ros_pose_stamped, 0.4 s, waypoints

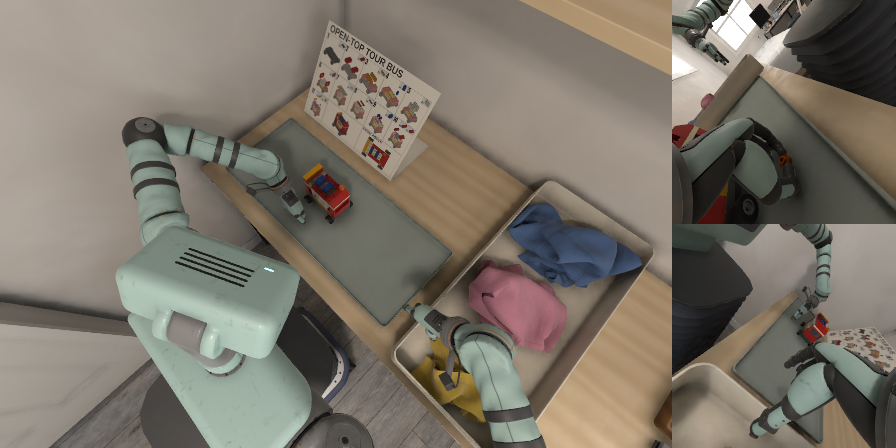R 392 -201 135, 0 0 -100, 7 100 0, 53, tips 13 -5 105, 13 84 105, 5 36 62. L 392 255 1, 0 -2 -100, 0 100 -2, 5, tips 14 -26 90, 15 -51 91, 5 -37 55. Base. Camera 227 -146 897, 24 31 -92, 72 -69 -4
right_pose: {position: {x: 0.3921, y: -0.2008, z: 0.1351}, orientation: {x: -0.035, y: -0.999, z: -0.002, w: 0.000}}
right_gripper: {position: 0.0527}
right_thumb: {thumb_x: 0.0129, thumb_y: -0.0053, thumb_z: 0.1048}
right_index: {index_x: 0.0131, index_y: 0.0835, index_z: 0.1050}
right_middle: {middle_x: 0.0052, middle_y: 0.0364, middle_z: 0.0621}
left_pose: {position: {x: 0.3917, y: 0.2545, z: 0.0008}, orientation: {x: -0.002, y: -1.000, z: 0.012, w: 0.000}}
left_gripper: {position: 0.0051}
left_thumb: {thumb_x: 0.0144, thumb_y: -0.0263, thumb_z: 0.0899}
left_index: {index_x: 0.0151, index_y: -0.0510, index_z: 0.0908}
left_middle: {middle_x: 0.0055, middle_y: -0.0370, middle_z: 0.0546}
base: {forward: 0.0000, left: 0.0000, turn_left: 0.000}

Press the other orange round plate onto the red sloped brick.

right_pose: {position: {x: 0.3931, y: -0.2004, z: 0.1358}, orientation: {x: -0.035, y: -0.999, z: -0.004, w: 0.002}}
right_thumb: {thumb_x: 0.0130, thumb_y: -0.0046, thumb_z: 0.1053}
right_index: {index_x: 0.0127, index_y: 0.0842, index_z: 0.1056}
right_middle: {middle_x: 0.0052, middle_y: 0.0365, middle_z: 0.0612}
left_pose: {position: {x: 0.3917, y: 0.2545, z: 0.0048}, orientation: {x: 0.002, y: -1.000, z: 0.012, w: 0.000}}
left_gripper: {position: 0.0000}
left_thumb: {thumb_x: 0.0149, thumb_y: -0.0296, thumb_z: 0.0891}
left_index: {index_x: 0.0156, index_y: -0.0479, index_z: 0.0896}
left_middle: {middle_x: 0.0055, middle_y: -0.0370, middle_z: 0.0538}
base: {forward: 0.0002, left: 0.0004, turn_left: 0.000}
